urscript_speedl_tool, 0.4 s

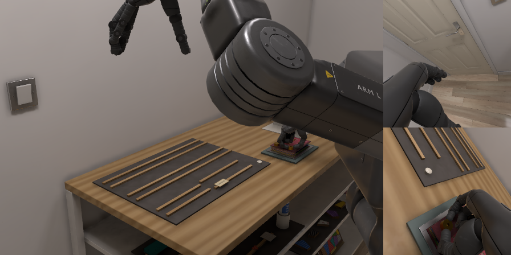R 380 609 1401, 0 100 0, -99 0 16, 6, tips 17 32 107, 19 62 109, 7 44 70, -10 41 62, -22 41 56. L -69 115 715, 0 100 0, 100 0 -9, 96, tips 15 12 123, 21 -106 124, 4 -106 125, -13 -107 122, -28 -104 102. Base. Camera 646, 0 35 94, 100 0 0

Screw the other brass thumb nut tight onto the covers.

speedl(in_tool([0.000, 0.000, 0.000, 0.00, 0.00, 0.00]), a=5) # right
rq_move(225) # right
set_thumb([0.000, -0.021, 0.005]) # right
set_index([-0.003, 0.028, 0.004]) # right
set_middle([0.000, 0.000, 0.000]) # right
set_ring([0.000, 0.000, 0.000]) # right
set_little([0.000, 0.000, 0.000]) # right
speedl(in_tool([0.000, 0.000, 0.000, 0.00, 0.00, 0.00]), a=5) # left
rq_move(0) # left
set_thumb([0.000, 0.000, 0.000]) # left
set_index([0.000, 0.000, 0.000]) # left
set_middle([0.000, 0.000, 0.000]) # left
set_ring([0.000, 0.000, 0.000]) # left
set_little([0.000, 0.000, 0.000]) # left
set_base([0.000, 0.000, 0.000])
